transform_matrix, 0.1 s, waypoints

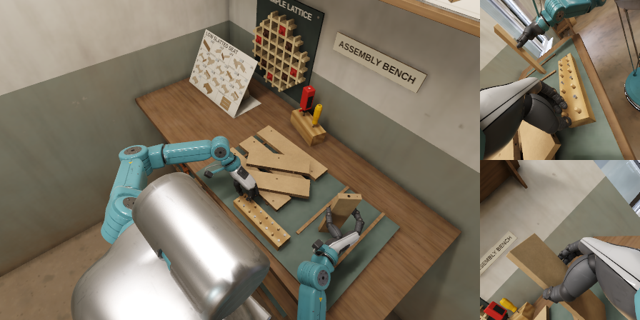R 553 -103 185, 77 63 0, 63 -77 0, 60, tips 15 9 124, 24 83 125, 6 83 125. L 452 213 62, 1 -1 -100, -25 97 -1, 17, tips 15 -31 124, 23 -62 125, 6 -63 125. Base. Camera 18 -170 959, 47 44 -77, 68 -73 0
right matrix: -0.002 0.635 0.773 0.553 0.001 -0.773 0.635 -0.103 1.000 0.002 0.000 0.185; gripper: 0.060; thumb: 0.015 0.009 0.124; index: 0.024 0.083 0.125; middle: 0.006 0.083 0.125
left matrix: -0.968 -0.249 0.007 0.452 -0.249 0.968 -0.005 0.213 -0.006 -0.007 -1.000 0.062; gripper: 0.017; thumb: 0.015 -0.031 0.124; index: 0.023 -0.062 0.125; middle: 0.006 -0.063 0.125
base: 0.000 0.000 0.000

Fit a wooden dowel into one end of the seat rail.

right matrix: 0.000 0.635 0.773 0.557 0.001 -0.773 0.635 -0.098 1.000 0.001 -0.001 0.185; gripper: 0.045; thumb: 0.019 0.049 0.115; index: 0.022 0.062 0.122; middle: 0.005 0.063 0.120
left matrix: -0.966 -0.258 0.008 0.453 -0.258 0.966 -0.002 0.214 -0.007 -0.004 -1.000 0.061; thumb: 0.016 -0.030 0.125; index: 0.023 -0.063 0.126
base: 0.000 -0.001 -0.001
